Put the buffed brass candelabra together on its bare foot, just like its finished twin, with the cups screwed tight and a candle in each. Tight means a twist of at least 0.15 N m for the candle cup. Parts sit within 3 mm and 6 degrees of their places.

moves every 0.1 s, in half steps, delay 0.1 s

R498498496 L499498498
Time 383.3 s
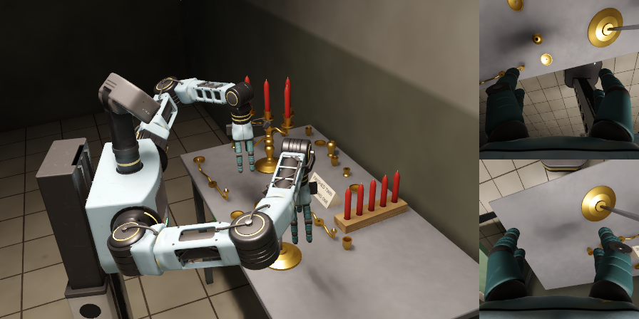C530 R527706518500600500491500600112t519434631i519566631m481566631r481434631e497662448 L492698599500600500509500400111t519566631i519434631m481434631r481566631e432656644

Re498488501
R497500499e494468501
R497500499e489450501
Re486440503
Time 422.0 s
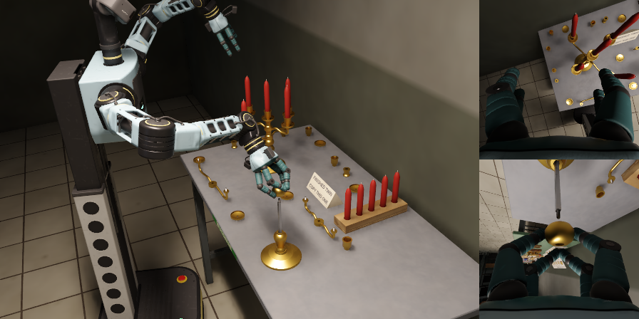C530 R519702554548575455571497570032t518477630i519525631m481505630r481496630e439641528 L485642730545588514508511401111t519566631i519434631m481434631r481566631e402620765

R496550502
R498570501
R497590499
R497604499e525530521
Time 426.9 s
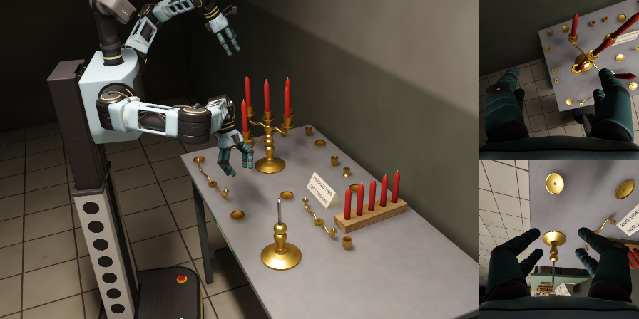C530 R484716615520594473582499557054t518465631i519535631m481535631r481466631e463647558 L485642730544589514508511401111t519566631i519434631m481434631r481566631e402620765

R434556625518508513500
R434558625518508513500
R434560625520508512500e510552593
R435564623520508512500
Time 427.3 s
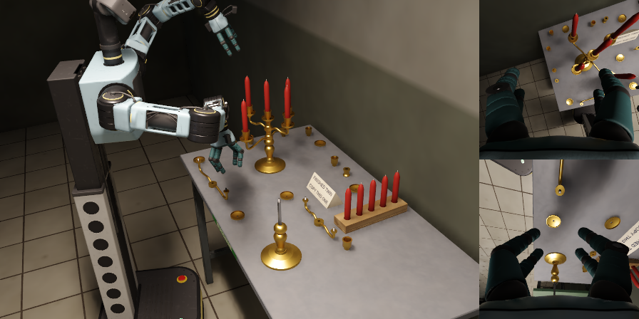C530 R474725634513597480584500554054t518465631i519535631m481535631r481466631e466655572 L485642730544589514508511401111t519566631i519434631m481434631r481566631e402620765

R437566622519508510500
R438572619519508510500
R440578615519508510500
R442586607519508510500
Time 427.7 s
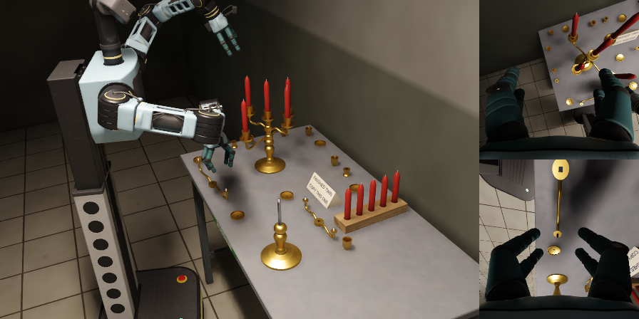C530 R465735653506599488587500550054t518465631i519535631m481535631r481466631e465664586 L485642731544589514508511401111t519566631i519434631m481434631r481566631e402620765

R449590594519508510500
R461584570517508506500e472552552
R472572545515506506500e477540533
R486548524
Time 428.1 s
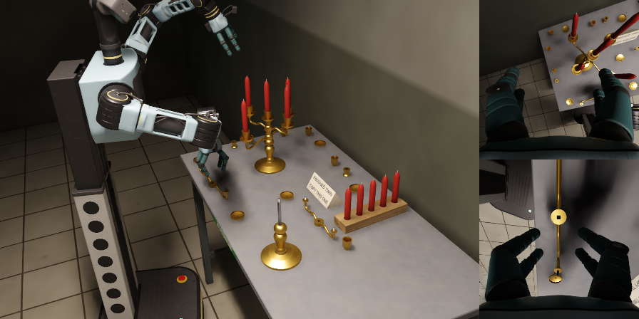C530 R458748667501600496589501546054t518465631i519535631m481535631r481466631e460672596 L485642731544589514508511401111t519566631i519434631m481434631r481566631e402620765

R491528509
hold
hold
R497500499502500499500
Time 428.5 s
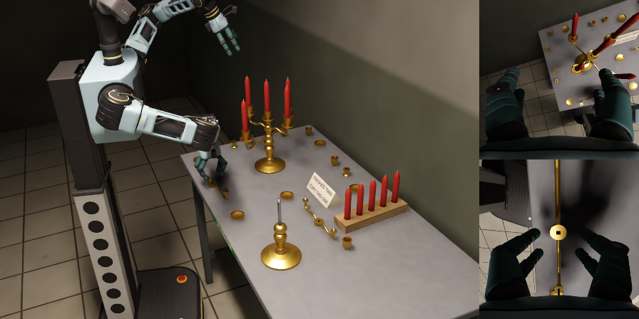C530 R457753669500600499589500545054t518465631i519535631m481535631r481466631e459674597 L485642730544589514508511401111t519566631i519434631m481434631r481566631e402620765

hold
hold
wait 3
R500500496
hold
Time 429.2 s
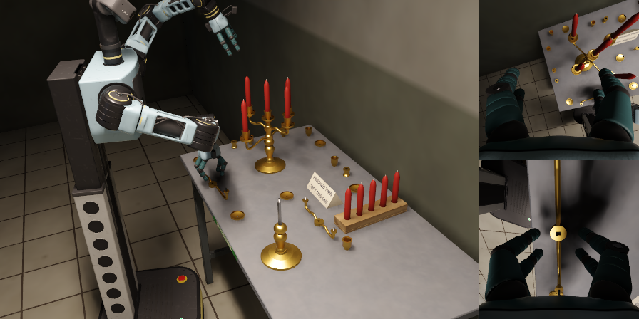C530 R457753669500600500589500545054t518465631i519535631m481535631r481466631e459674596 L485642730545589514508511401111t519566631i519434631m481434631r481566631e402620765

hold
hold
hold
R499510498t500511500i500489500m500489500r500510500
R498524496t500508499i500488498m500488498r500512498
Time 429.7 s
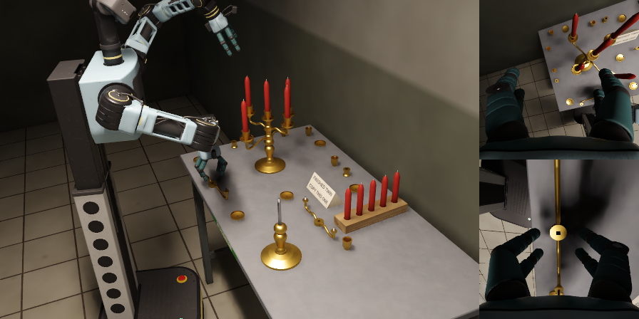C530 R457753669500600500589500545050t518468631i519533631m481533631r481467631e459674596 L485642730545589514508511401111t519566631i519434631m481434631r481566631e402620765

R498542496t500503500i500496500m500496500r500504500
R498552496t500502500i500497500m500498500r500502500
R498550496t500513497i500481495m500481495r500518495
R498542496t500503500i500497500m500498500r500503500
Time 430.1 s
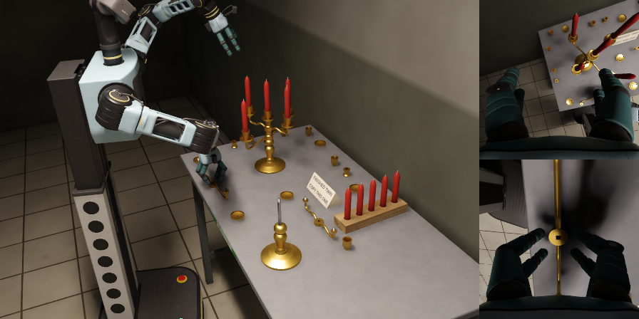C530 R457760669500600500589500545030t518476630i519523630m481522630r481477630e457677597 L485642730544589514508511401111t519566631i519434631m481434631r481566631e402620765

Rt500508499i500487497m500487497r500512497
Rt500496502i500507502m500507502r500493502
Rr500494502
hold
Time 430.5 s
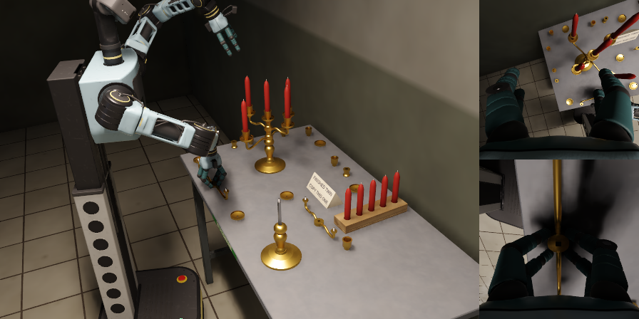C530 R457764669500600500589500545027t518478631i519520630m481520630r481479630e456679598 L485642730545589514508511401111t519566631i519434631m481434631r481566631e402620765

hold
hold
Rt500505500i500496500m500495500r500504500
Rm500495500
Rt500505500i500496500r500505500
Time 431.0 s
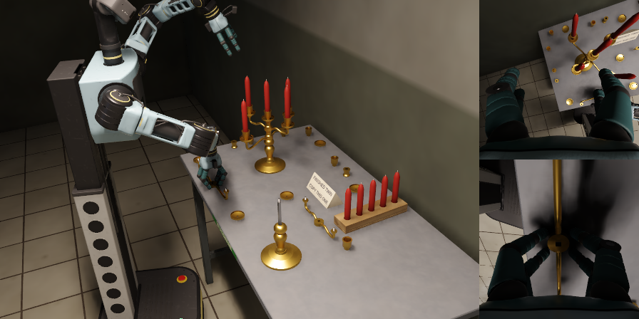C530 R457764669500600500589500545027t518479631i519522631m481521631r481478631e456679598 L485642730545589514508511401111t519566631i519434631m481434631r481566631e402620765

Rt500505500i500496500m500495500r500504500
Rt500505500i500496500m500495500r500504500
Rt500502500i500496500r500504500
R499500498t500499500i500496500m500495500r500504500
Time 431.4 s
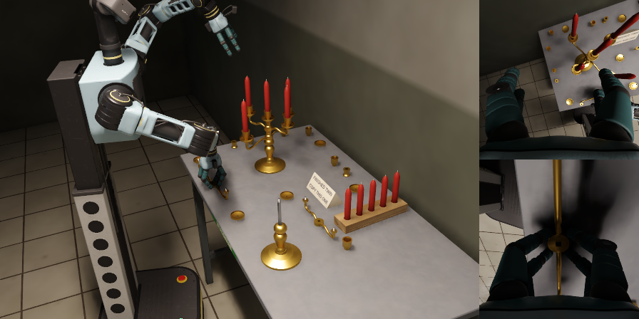C530 R457764669500600500589500545017t518484631i519517631m481516631r481483631e456679598 L485642730545589514508511401111t519566631i519434631m481434631r481566631e402620765

Ri500496500m500495500r500504500
Ri500496500m500501500r500499500
Rt500506498i500494498m500494497r500507497
Rt500516494i500481491m500479490r500521490
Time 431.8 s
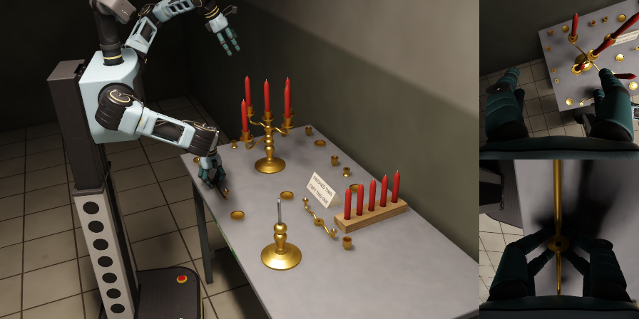C530 R457764669500600500589500545014t518483631i519514631m481513631r481485631e456679598 L485642730544589514508511401111t519566631i519434631m481434631r481566631e402620765

Rt500519491i500475486m500473485r500528485
R497496499t500516493m500476487r500525487
R497478495
R496458489t499513494i500477487
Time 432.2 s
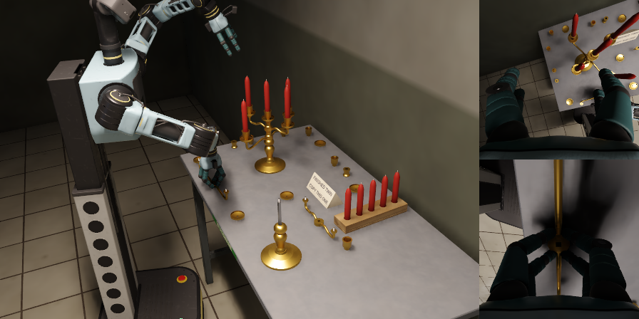C530 R457763669500600500589500545007t520489629i519511630m481510630r481489630e456679598 L485642730544589514508511401111t519566631i519434631m481434631r481566631e402620765

R491432464m500477487e528466455
R483416436e533456427
R477412403t499515493i500473485m500474484r500527485e534450399
R474416382t499517491i500470481m500471481r500530481e524450382
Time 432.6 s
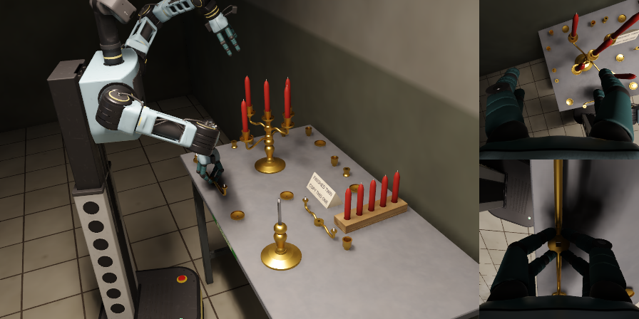C530 R455753661501600501589499545006t520489629i519511630m481510630r481489630e461673588 L485642731545589514508511401111t519566631i519434631m481434631r481566631e402620765

R485422369t499520489i500468478m500468478r500532478e514448371
R499424366e504444366
R520424366t498519490e492440365
R535422369e481436369
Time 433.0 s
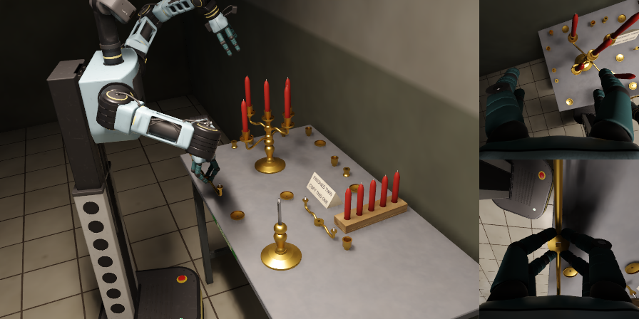C530 R455741642501600501589499545005t520489629i519510629m481509629r481489630e462665568 L485642730545588514508511401111t519566631i519434631m481434631r481566631e402620765

R549422373498498501500e469434373
R558422377e460434381
R565422382
R571420384
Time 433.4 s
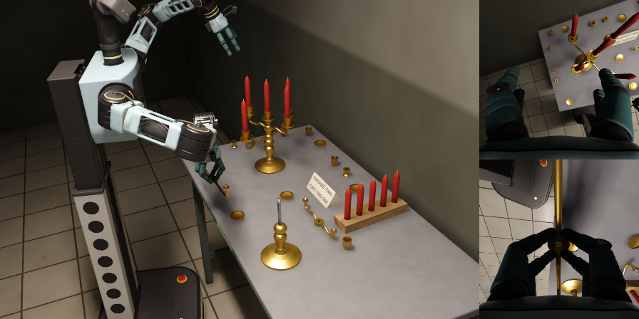C530 R463729623501600501589499546005t520489629i519510629m481509629r481489630e457655549 L485642730545589514508511401111t519566631i519434631m481434631r481566631e402620765

R574420386
R580420388
R583422390
R583422390
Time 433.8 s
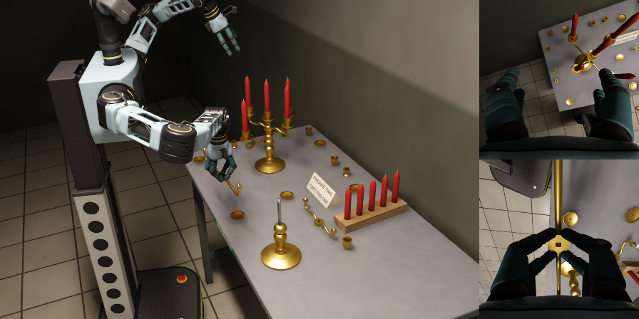C530 R475718606500600501589500546005t520489629i519510629m481509629r481489630e448648535 L485642730545589514508511401111t519566631i519434631m481434631r481566631e402620765

R584422392
R586424391
R589424392500498500500e472472479 Le502498499
R589428392e481474486
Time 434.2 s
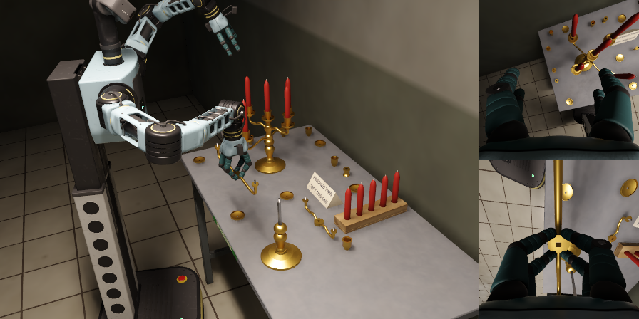C530 R488706590500600501589500546005t520489629i519510629m481509629r481489630e441644529 L485642730545588514508511401111t519566631i519434631m481434631r481566631e402620765

R591432391e489474492
R591438388
R595448386
R595462386
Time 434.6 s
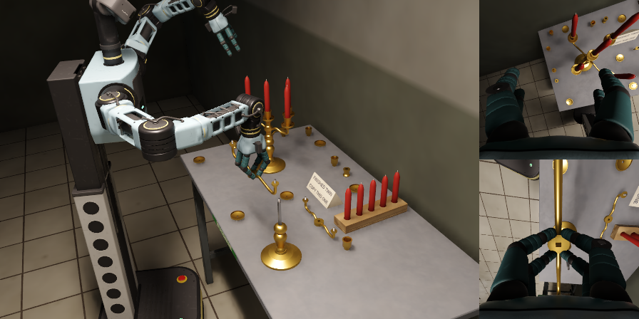C530 R502697573499600501588500547005t520489629i519510629m481509629r481489630e440641528 L485642730545588514508511401111t519566631i519434631m481434631r481566631e402620765

R586490395t498518491i501469479m501469478r501532478
R573518409i501469479m501469478r501532478
R549542436i501469479m501469478r501532478
R530550459i501469479m501469478r501532478
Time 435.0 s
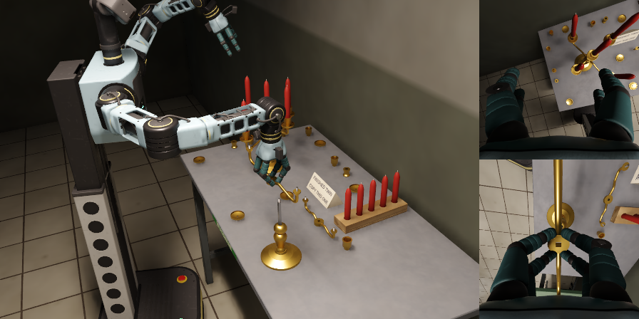C530 R515698559499600501588500547005t519489629i519510629m481509629r481489630e443641531 L485642730545588514508511401111t519566631i519434631m481434631r481566631e402620765

R512540480i501469479m501469478r501532478
R504522491i501469479m501469478r501532478
Ri502469479m502469478r502532478
Ri502469479m502469478r502532478
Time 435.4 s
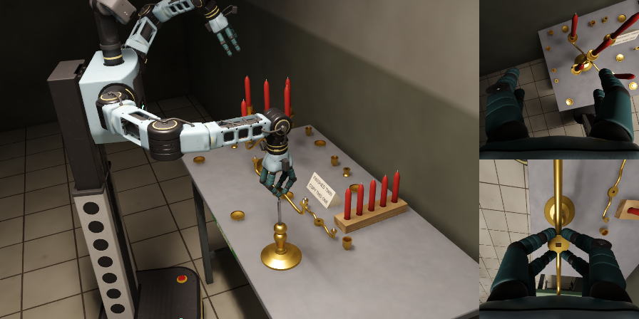C530 R517703556499600501588500547005t520489629i519510629m481509629r481489630e444643532 L485642730545588514508511401111t519566631i519434631m481434631r481566631e402620765

R498498501499500498500i502469479m502469478r502533478
Ri502469479m502469478r502533478
Ri502469479m502469478r502533478
Ri502469479m502468478r502533478
Ri502469479m502468478r502533478
Ri502469478m502469478r502533477
Ri502469478m502469478r502533477
Ri502469478m502469478r502533477
Ri502469479m502468478r502533478
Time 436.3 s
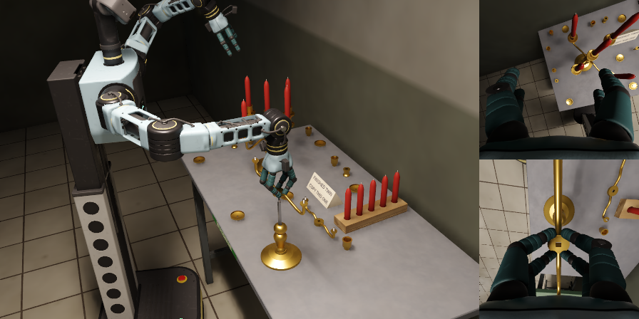C530 R517703557500600500588500547005t520489629i519510629m481509629r481489630e444643532 L485642730544589514508511401111t519566631i519434631m481434631r481566631e402620765

Ri502469479m502468478r502533478
R496496502i502469479m502469478r502533478
Ri502469479m502469478r502533477
Ri502469479m502469478r502533477
Rt498517492i502469479m502469478r502533477
Ri502469479m502469478r502533477
Ri502469479m502469478r502533477
Rt498518491i502469479m502469478r502533477
Ri502469479m502469478r502533477
R498502501498498501500i502469479m502469478r502533477
R501510502496496502500i502469479m502469478r502533477
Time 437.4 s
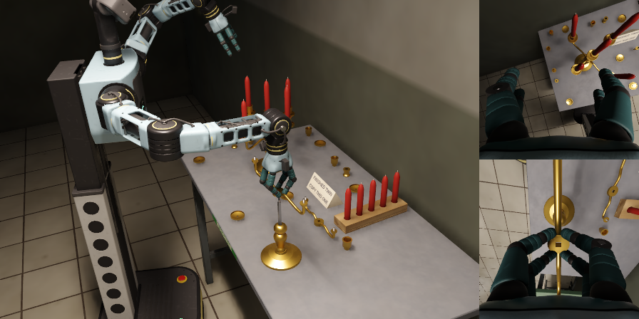C530 R517703557500600500588500547005t519489629i519510629m481509629r481489630e444643532 L485642730544589514508511401111t519566631i519434631m481434631r481566631e402620765

R501518502i503469479m502469478r502533477
R501524502496498500500i503469479m503469478r503533477
R498528501i503469479m503469478r503533477
R497528499i503469479m503469478r503533477
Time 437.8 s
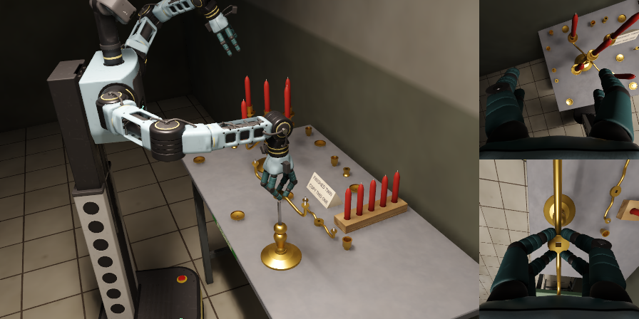C530 R517707557499600498588502548005t519489629i519510629m481509629r481489630e445644533 L485642730544589514508511401111t519566631i519434631m481434631r481566631e402620765

R496526500i503469479m503469478r503533477
R497524499i503469479m503469478r503533477
R497530499i503469479m503469478r503533477
R498540501i503469479m503469478r503533477
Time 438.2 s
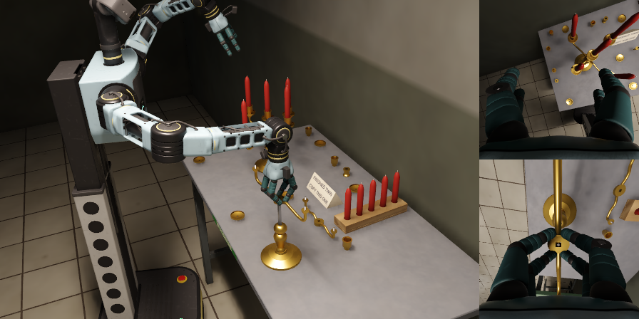C530 R517711557499600498588502548005t519489629i519510629m481509629r481489630e445646533 L485642730545588514508511401111t519566631i519434631m481434631r481566631e402620765

R498552501500498500500i503469479m503469478r503533477e510512510
R496562502i503469479m503469478r503533477
R496568502i503469479m503468478r503533477
R496570502t497517492i503469479m503468478r503533477
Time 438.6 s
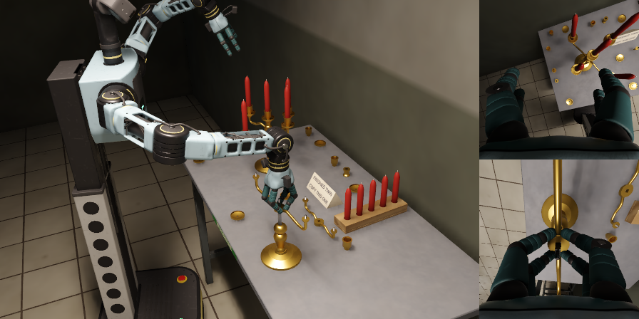C530 R517720557499600498587502549005t519489629i519510629m481509629r481489630e446648534 L485642730545588514508511401111t519566631i519434631m481434631r481566631e402619765

R497564499i503469479m503469478r503533477
R497552499499498498500i503469479m503469478r503533477
R498534501i503469479m503468478r503533477
Ri503469479m503468478r503533476
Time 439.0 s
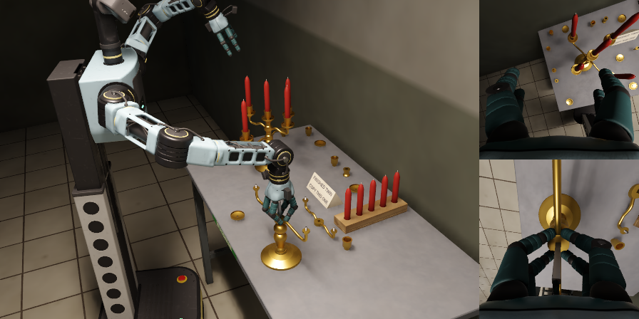C530 R517730557499600497587502550005t519489629i519510629m481509629r481489630e448652536 L485642730544589514508511401111t519566631i519434631m481434631r481566631e402619765

Ri503469479m503469478r503533476
R496500500502500499500t498518491i503469479m503469478r503533476
Ri503469479m503469478r503533476
Ri503469479m503468478r503533477
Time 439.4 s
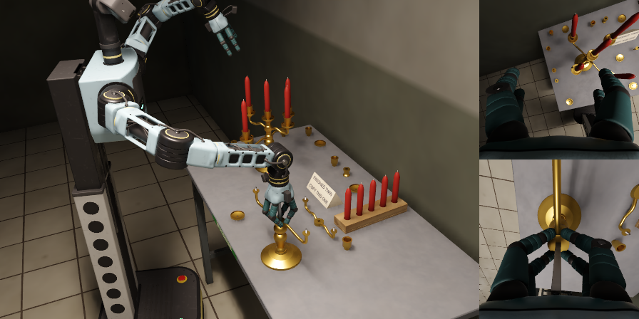C530 R517731557500600498587501550005t519489629i519510629m481509629r481489629e447652536 L485642730545588514508511401111t519566631i519434631m481434631r481566631e402619765

Ri503469479m503468478r503533477
R498500501t499509496i502483491m502483490r502519490
Rt500501500i500501500m500501500r500500499
Rt500498500i500502500m500502500r500498500
Rt500496500i500503500m500504500r500496500
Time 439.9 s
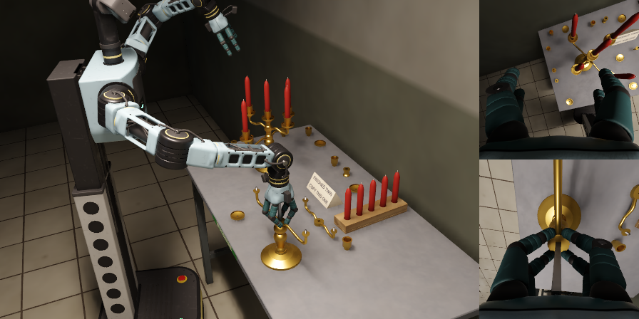C530 R517731557500600498587501550009t520487630i519513630m481511630r481487630e447652536 L485642730545588514508511401111t519566631i519434631m481434631r481566631e402619765

Rt499490500i500508500m500511500r500491500
Rt499489501i500511501m500513501r500490501
Rt499491501i500510501m500511501r500490501
R497500499t500497501i500505501m500505501r500496501
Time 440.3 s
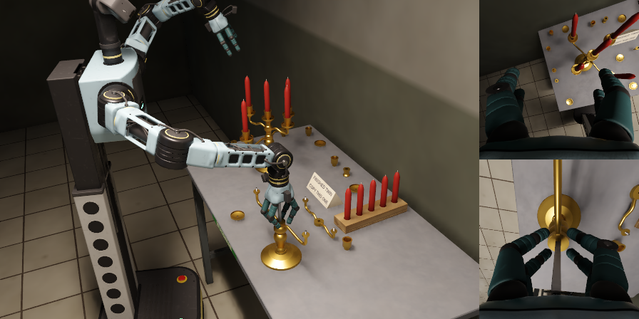C530 R517731557500600498587501550030t519476630i519522630m481523631r481477631e447652536 L485642730545588514508511401111t519566631i519434631m481434631r481566631e402619765

hold
hold
R497494499 L507512508499512503500t500488500i500512500m500512500r500488500
R497488499 L516530516498528505500
R497476499 L530560534499554510500t500489500i500511500m500511500r500489500
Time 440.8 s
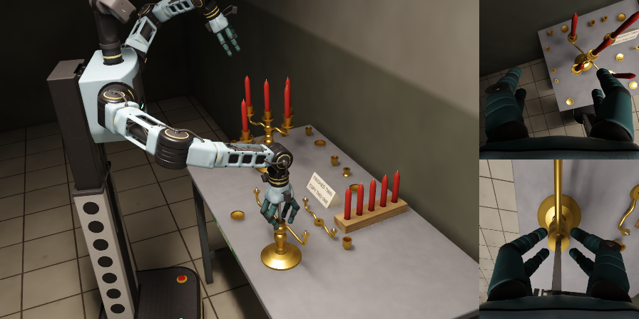C530 R517730557500600498587501550032t519476631i519524631m481525631r481476631e447652536 L486644731544589511503511401098t519557632i519442632m481442632r481558632e402620765

R498466501 L538586545500576512500t500489499i500510499m500510499r500490499
R498454501 L534610554501592513500t500489500i500511500m500511500r500489500
R498444501 L521626555501600515500t500489500i500511500m500511500r500489500
R496434500 L503636551504604516500t500488500i500512500m500512500r500488500
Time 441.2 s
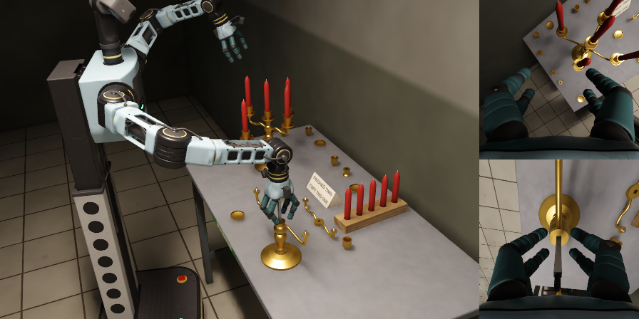C530 R517724557500600498587501550032t519476631i519524631m481525631r481476631e446650534 L492658737538592493461509408073t519544631i519454631m481454631r481546631e401628767

R495430498 L488640545507606517500t500488500i500511500m500511500r500489500
R490426499e491468489 L477642540509608516500t500488500i500511500m500511500r500489500
R488426500e493472492 L469642535512608514500t500495500i500511500m500511500r500489500
R486428499503500501500e489472488 L467642532513608511500t500496500i500505500m500505500r500495500
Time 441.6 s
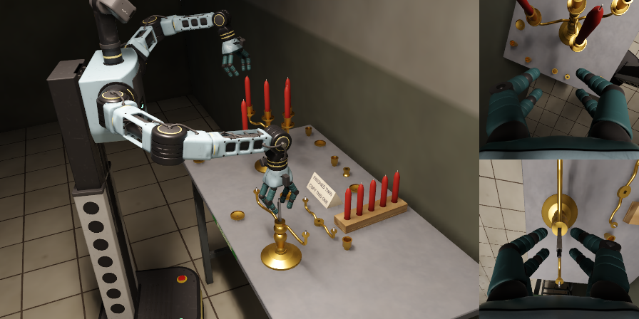C530 R516714557500600498587501550032t519476631i519524631m481525631r481476631e445646532 L489680744521596480417507444046t519530631i519467631m481467631r481533631e402634768

R480430497 L468642529515608510500t500499500i500501500m500501500r500499500
R475438496 L471644523516608507500t500493498i500508498m500508498r500492498
R469444497 L476644518518608504500t500499500i500501500m500501500r500499500
R463446495 L480646513519608501500t500494499i500510498m500510498r500490498
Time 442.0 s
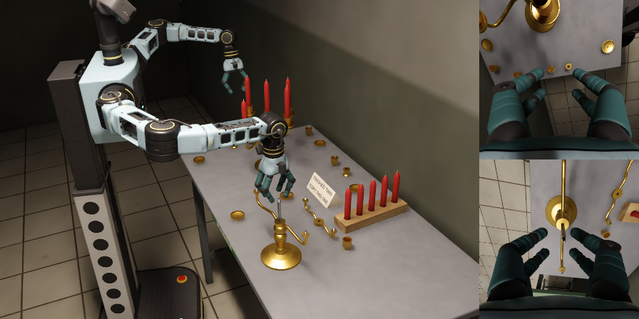C530 R513704556500600499587500550032t519476631i519524631m481525631r481476631e441643530 L485703748505598480400505498037t519526630i519473631m481473631r481527631e407637768

R457446496 L482646510520608498500t500502501i500499501m500499501r500501501e551534488
R457446496 L485648506519608497500
R457448496 L487648505519606494500m500496501r500504501
R461454496503500501500 L490646503518604492500i500498500m500498500r500502500
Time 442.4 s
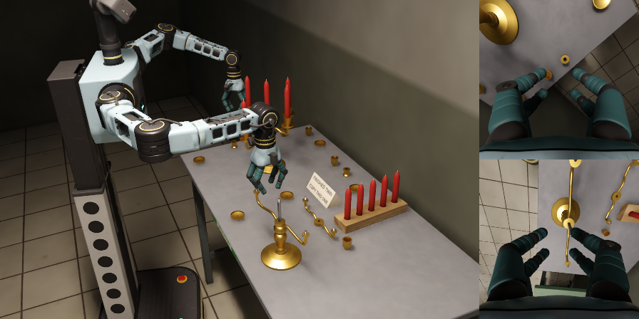C530 R507696556500600499587500550032t519476631i519524631m481525631r481476631e436640526 L483726750497599490415502553038t519527631i519473631m481473631r481527631e414642765

R466460496 L492638502517600489500
R473470497 L495616498513586491500
R480476497 L495588498509568491500
L497554499505542493500
